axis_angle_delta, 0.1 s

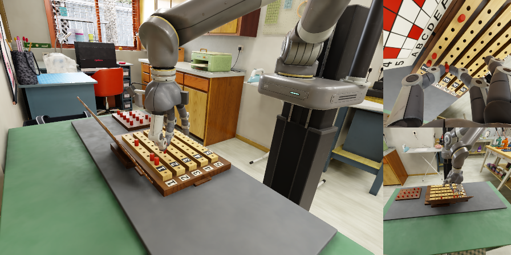R 608 31 100, -5 -5 -100, -73 -68 7, 5, tips 0 -15 174, 30 94 176, 0 13 177, -30 94 176. Camera 817 528 362, -47 -80 -37, -87 49 6

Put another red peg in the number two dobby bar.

position: 0.0 0.0 -0.4; gripper: 0.0; thumb: 0.0 2.8 -1.5; index: 0.0 0.0 0.0; middle: 0.0 -4.2 -2.7; ring: 0.0 0.0 0.0
